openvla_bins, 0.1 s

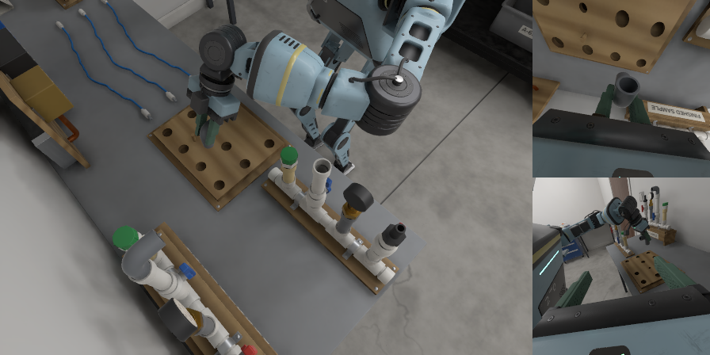R -196 -555 837, 44 86 -26, -90 41 -15, 110. L -138 -97 758, -29 69 67, 69 63 -36, 26. Base. Camera 1637, -5 -45 -89

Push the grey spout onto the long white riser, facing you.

128 128 128 128 128 128 255 142 130 114 128 128 128 2 128 128 128
